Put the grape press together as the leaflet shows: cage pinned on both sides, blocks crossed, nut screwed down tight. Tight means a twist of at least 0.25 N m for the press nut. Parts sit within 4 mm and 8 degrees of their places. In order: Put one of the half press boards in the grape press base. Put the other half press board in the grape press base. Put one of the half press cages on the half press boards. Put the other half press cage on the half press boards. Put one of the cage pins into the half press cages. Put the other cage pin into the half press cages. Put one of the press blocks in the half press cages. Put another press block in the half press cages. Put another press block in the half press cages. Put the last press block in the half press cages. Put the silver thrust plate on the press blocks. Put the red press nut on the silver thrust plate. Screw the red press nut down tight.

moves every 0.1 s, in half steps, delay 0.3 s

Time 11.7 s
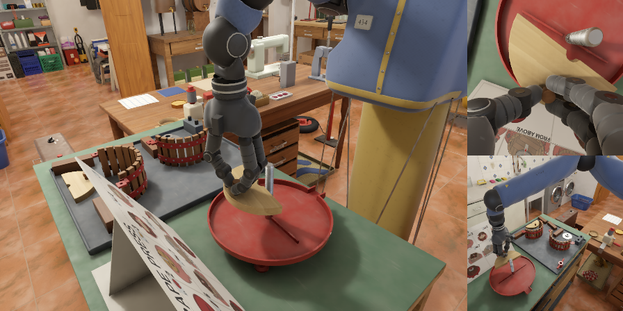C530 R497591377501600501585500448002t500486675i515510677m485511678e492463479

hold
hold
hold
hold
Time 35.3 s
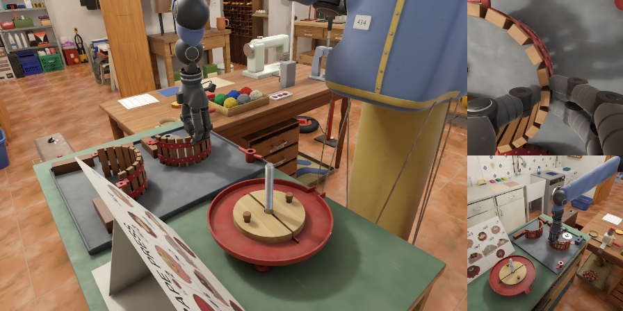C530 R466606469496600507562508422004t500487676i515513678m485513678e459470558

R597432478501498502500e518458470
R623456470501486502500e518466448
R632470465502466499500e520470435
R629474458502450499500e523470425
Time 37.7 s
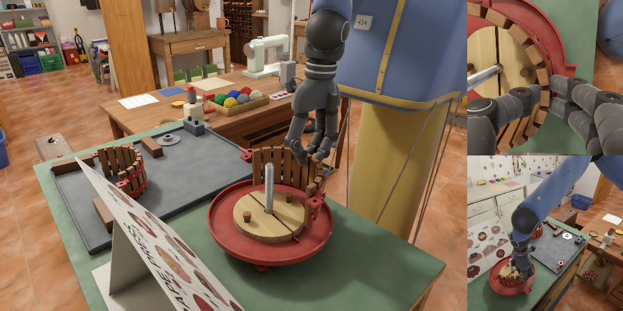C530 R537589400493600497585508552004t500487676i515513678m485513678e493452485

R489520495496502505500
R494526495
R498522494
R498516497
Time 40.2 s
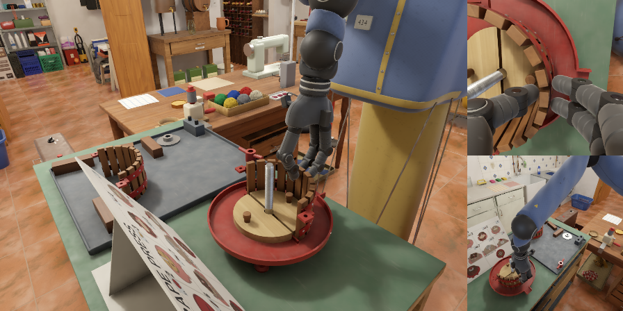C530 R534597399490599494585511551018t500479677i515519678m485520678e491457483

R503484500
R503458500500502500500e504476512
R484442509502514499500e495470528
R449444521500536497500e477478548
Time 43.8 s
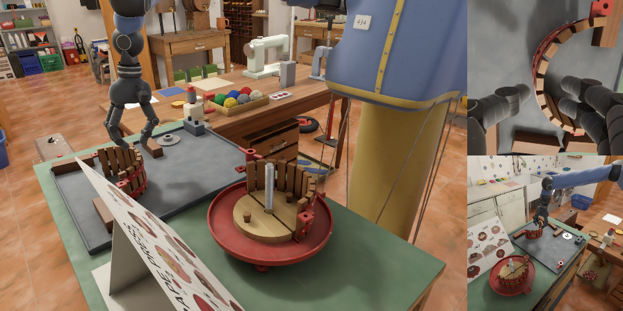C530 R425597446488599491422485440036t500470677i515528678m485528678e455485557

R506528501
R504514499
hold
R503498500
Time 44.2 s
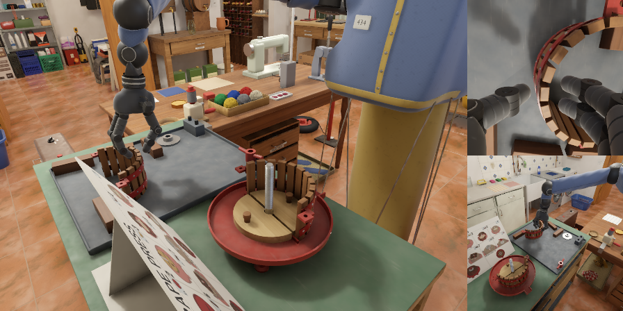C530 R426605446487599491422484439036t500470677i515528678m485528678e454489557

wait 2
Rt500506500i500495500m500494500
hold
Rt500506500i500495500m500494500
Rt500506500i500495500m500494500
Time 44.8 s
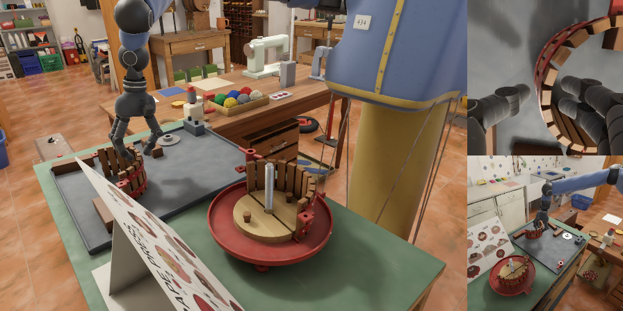C530 R426606446487599491422484439036t500470677i515528678m485528678e454490557

Rt500506500i500495500m500494500
Rt500506500i500495500m500494500
Rt500506500i500495500m500494500
Rt500506500i500495500m500494500
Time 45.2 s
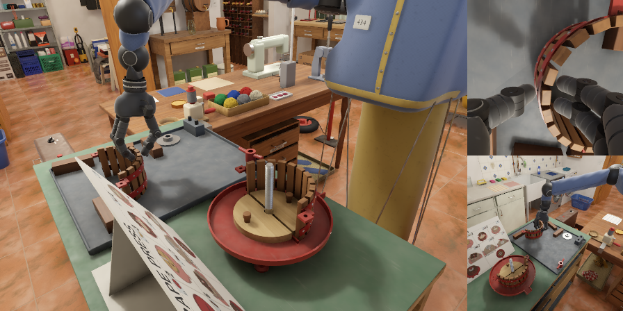C530 R426606446487599491422484439022t500478677i515523678m485521678e454490557

Rt500501500i500495500m500499500
Rt500502499i500499500m500498499
Rt500511495i500493497m500491496
Rt500520491i500487494m500484493
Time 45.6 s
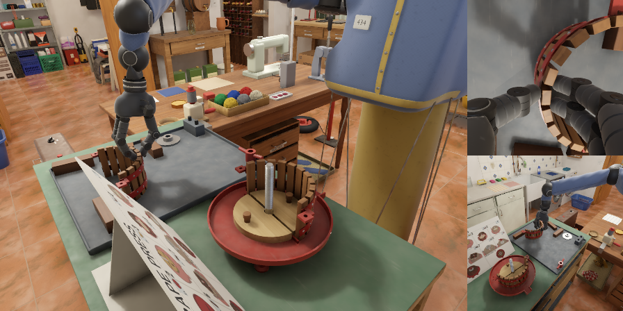C530 R426606446487599491422484439010t500484677i515517678m485516679e454490557

Rt500526487i500482492m500479491
hold
R503484498t500524488
R504462499e503482500
R506434498e507464503
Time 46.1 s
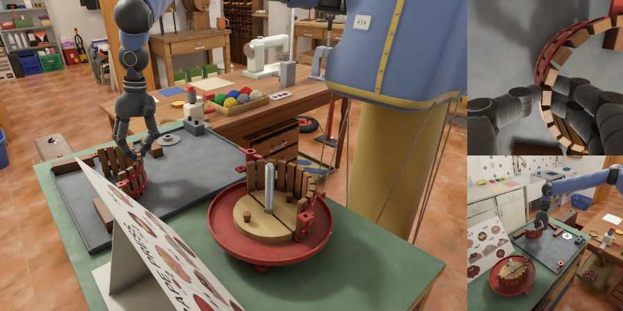C530 R426607446487599491422484439006t500486676i515515678m485515678e454490557

R509406496
R520388491
R532378483e514444492
R548390471500482500500e521426485
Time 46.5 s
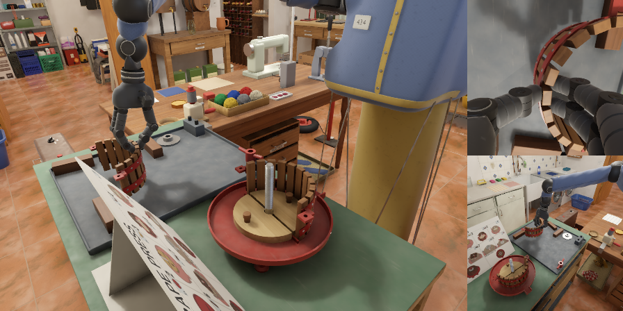C530 R426598446487599491422484439006t500486676i515515678m485514678e455486557

R563412461500452500500e525422480
R572440456501430502500e519444479
R573468458501424502500e512470479
R567488460500424500500e507488478
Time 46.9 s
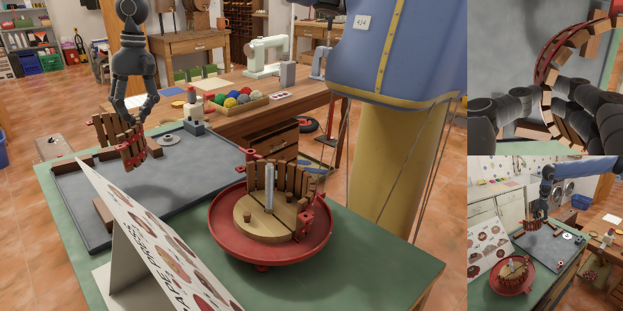C530 R433576442488599489428483433006t500486676i515515678m485514678e458473557

R563498461499424498500e504494475
R561502462499424498500e505494469
R560504460500424500500e501508463
R556502458500424500500
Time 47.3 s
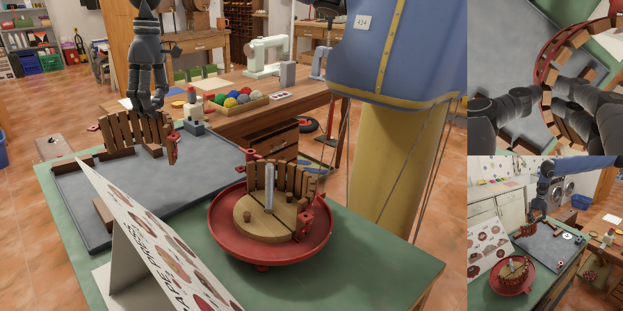C530 R447570433494599485473484405006t500486676i515515678m485514678e462464553

R552504456500424500500
R548504457500424500500
R548504454500424500500e516492440
R547502452499424498500e522486433
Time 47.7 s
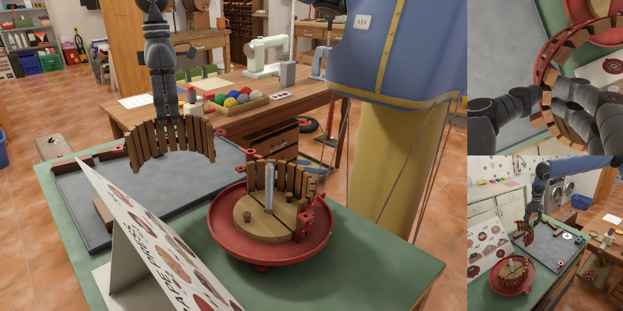C530 R459572424504599485527485405006t500486676i515515678m485514678e463463545

R545504449497424500500e526484426
R541504447498424501500
R540504445498424501500
R540502442500426500500
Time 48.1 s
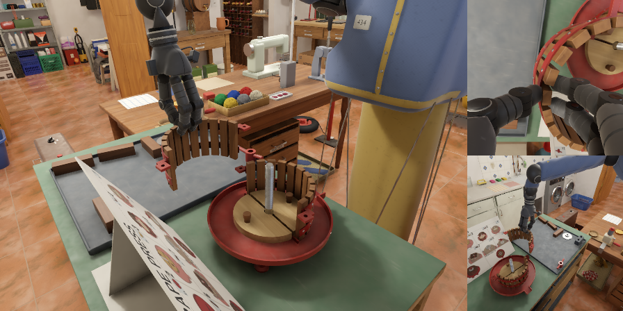C530 R468574415512599490573484433006t500486676i515515678m485514678e466460532

R539504441500426500500e553484399
R539504433498424501500e564482389
R538504429498424501500e570486387
R541504422498426501500e579492380
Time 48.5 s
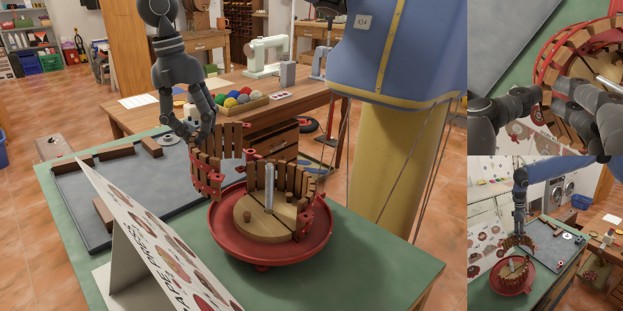C530 R475575403516599497597484481006t500486676i515515678m485514678e474457514

R544508413498426501500e584512372
R545518407498442501500e568546381
R542536414500470500500e549568399
R532552438
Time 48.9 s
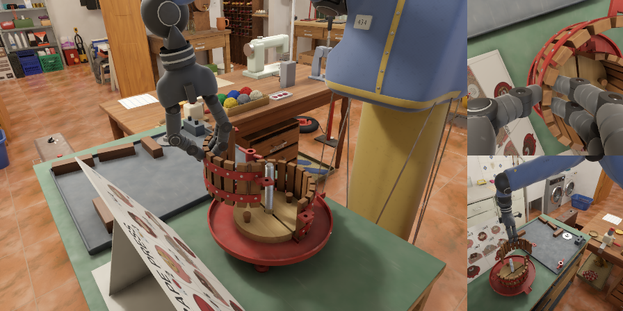C530 R483577388515599505592484534006t500486676i515515678m485515678e488452492

R517556468
R507542493
hold
R502500503
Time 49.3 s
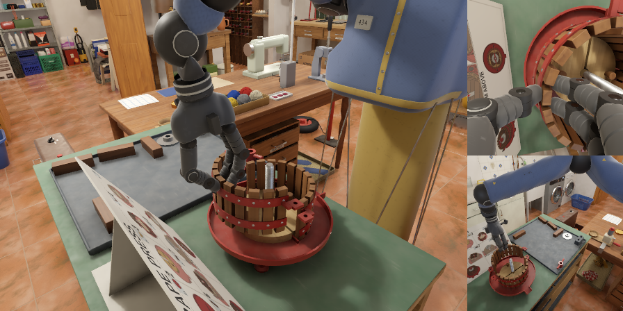C530 R490586372514599509583483552006t500486676i515515678m485515678e499462471

hold
hold
R498504497502500496500
R494514495505498494500
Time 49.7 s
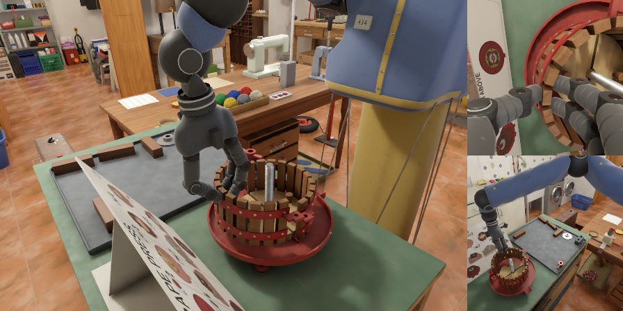C530 R490590372514599508584484552006t500486676i515515678m485515678e499466470

R497520495t500523489i500481492
R503520498
R502514503
R505508504
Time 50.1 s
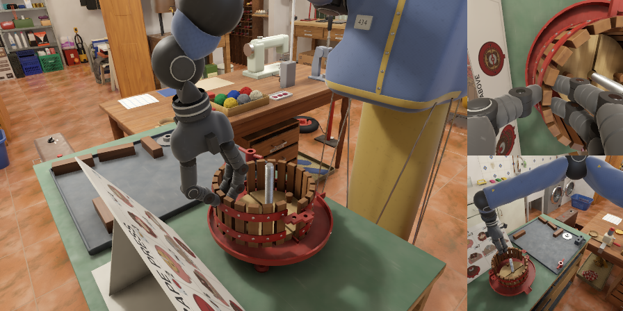C530 R489593371517598510583481552006t500486676i515515678m485515678e499468468

R513502508
R520500511502500499500
R522498514
R524496513
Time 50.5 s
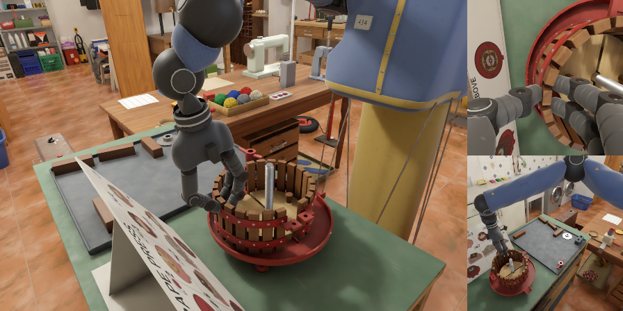C530 R489596371516598510583480552006t500486676i515515678m485514678e499471467

R521496512
R517496510
R511496505
hold
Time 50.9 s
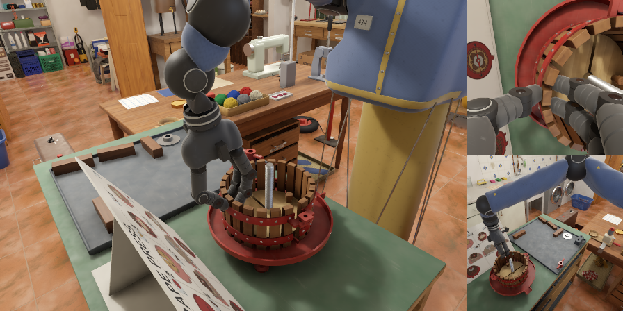C530 R493596374517598511583480552006t500486676i515515678m485514678e498470469

hold
hold
R504496502
R506496501
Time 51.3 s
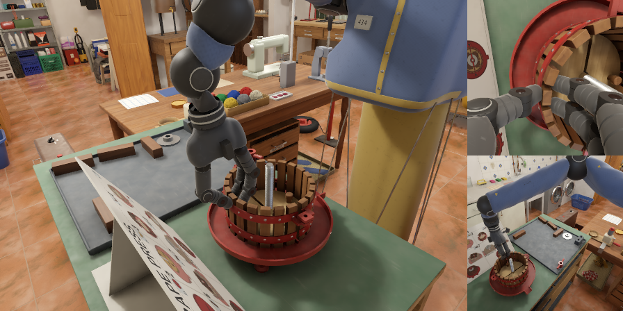C530 R495596374517598511583480552006t500486676i515515678m485514678e497469470

hold
hold
hold
R503498500t500512495i500490496m500490496
Rt500501500i500499500m500499500
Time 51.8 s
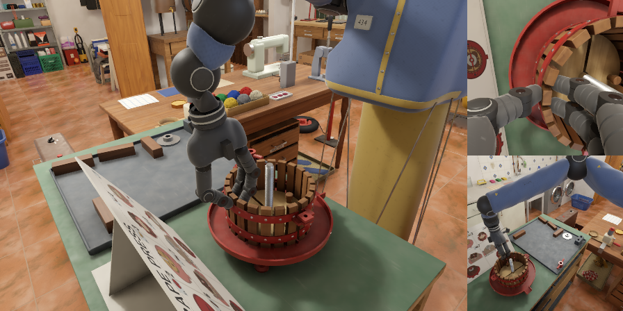C530 R495596375517598511583480552006t500486676i515515678m485514678e497469470

Rt500499500i500501500m500501500
Rt500497500i500502500m500502500
Rt500497499i500503499m500503499
Rt500492499i500508499m500508499
Rt500491500i500508500
Ri500504500
hold
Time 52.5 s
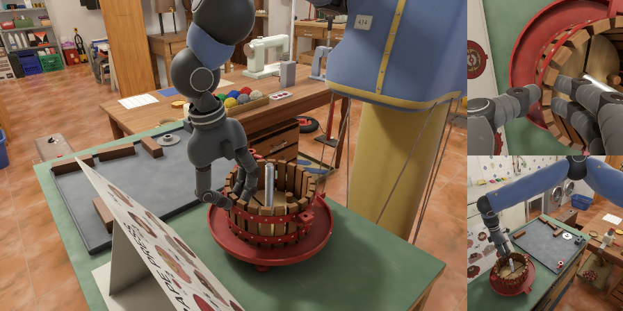C530 R495596375517598511583480552013t500483677i515518678m485517679e497470470

Rt500499500
R503484500
R504460502
R498446518
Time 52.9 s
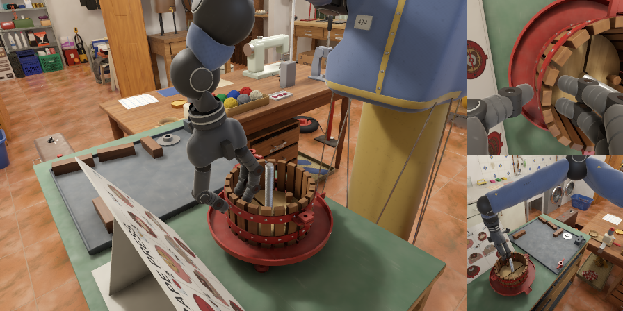C530 R495596375517598511583480552028t500474677i515524678m485524678e497470470

R490448551
R480466585
R471488608498498501500e441470590
R469504620e437480598
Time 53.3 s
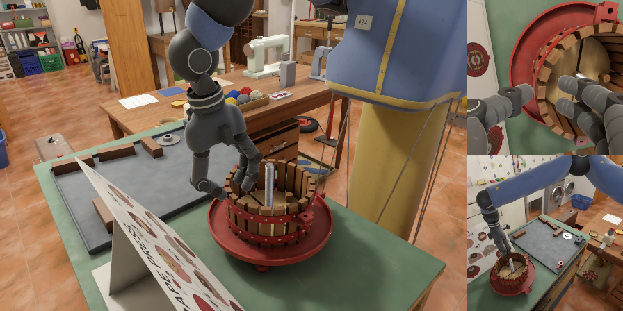C530 R494589377517598511583480552028t500474677i515524678m485524678e497465472

R470506624e439484602
R473506622e447488599
R472506623502498499500e453490599
R470508624500496500500e457492602
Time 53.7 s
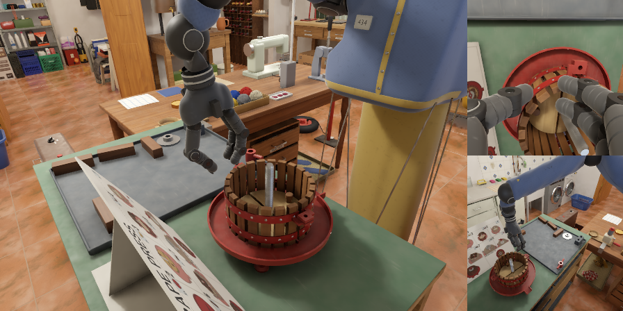C530 R488587400516598510583481553028t500474677i515524678m485525678e485458492

R470508624e461494604
R470506624e465494603
R469506620500498500500e471496601
R469508622e475498603
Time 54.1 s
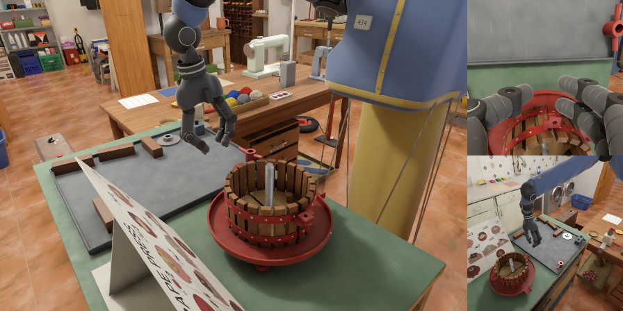C530 R482589426516598509582482555028t500474677i515524678m485525678e475454515

R469508622501498502500e479500605
R469506622501498502500e483500605
R470506621e488502604
R470506621501498502500e492504606
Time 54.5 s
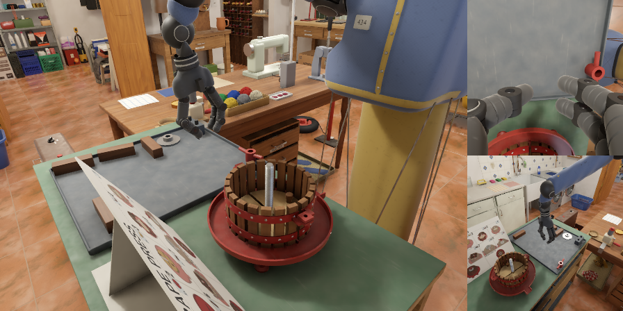C530 R476591452515598509581482556028t500474677i515524678m485525678e468452539

R472506623501496502500e496506608
R470506621e500508608
R469506622e504512610
R469506622501498502500e508514609
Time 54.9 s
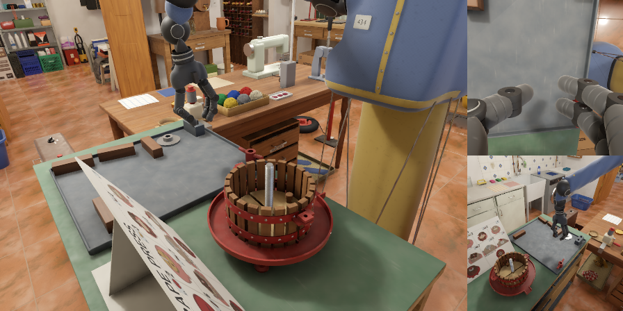C530 R469593477514599508580483557028t500474677i515524678m485525678e466452562

R469506622e512516611
R471514616e507540610
R475528601e495582611
R481542574e487604592
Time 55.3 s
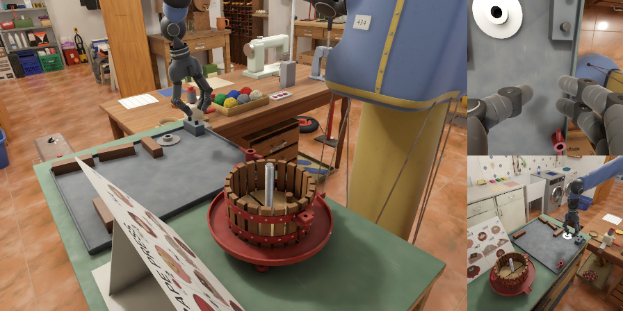C530 R463595503514599508579484559028t500474677i515524678m485525678e468454587

R490552541503498500500e482596552
R498542511e484560516
R503518498e492524499
Re497506500
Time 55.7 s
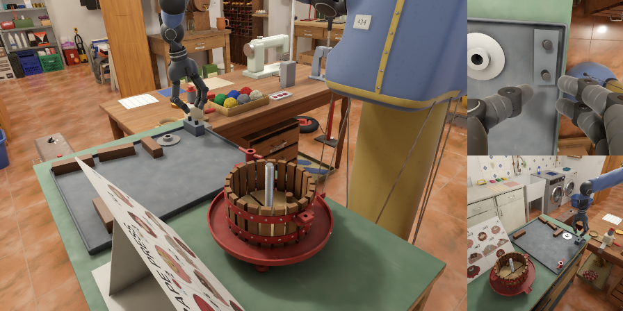C530 R458602522514599508579484559028t500474677i515524678m485525678e468468610

hold
hold
hold
hold
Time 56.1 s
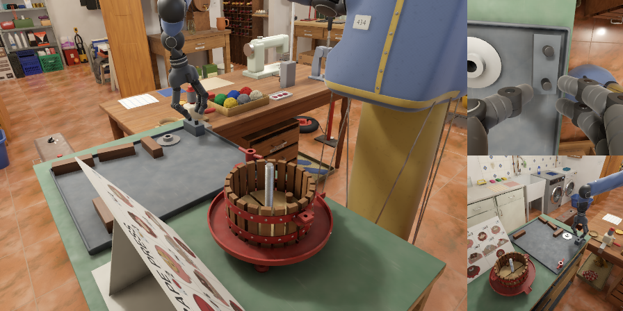C530 R458606523514599509579484560028t500474677i515524678m485525678e466475611

R500498497
hold
hold
hold
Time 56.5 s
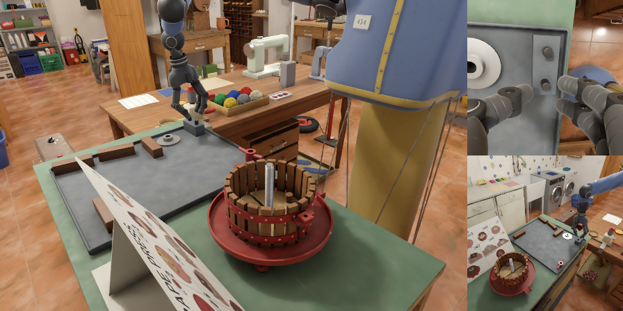C530 R458606523514599509579484559028t500474677i515524678m485525678e466475611

R507506500
R510516500e494530509
R510526500e491546511
R508532501
R506528498498500501500
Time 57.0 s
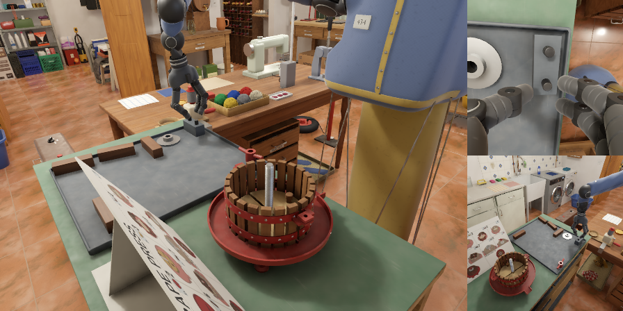C530 R458607523514599509579484560028t500474677i515524678m485525678e466475611

R505518497
R503508498
hold
R503498500
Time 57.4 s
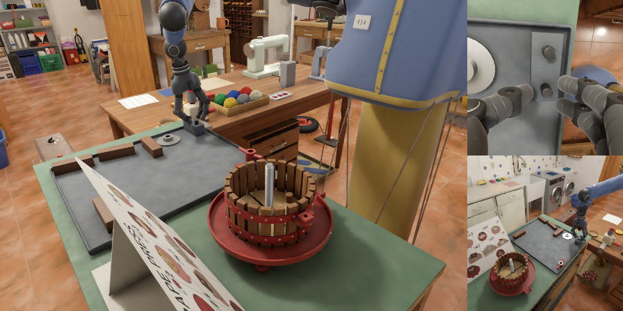C530 R459613523514599509579484560028t500474677i515524678m485525678e465482612

hold
hold
hold
hold
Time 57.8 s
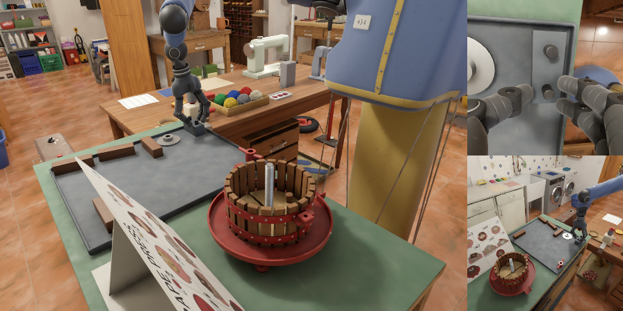C530 R459615523513599508579484560028t500474677i515524678m485525678e464483612

R504494499
hold
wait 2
Rt500503501i500497501m500497501
hold
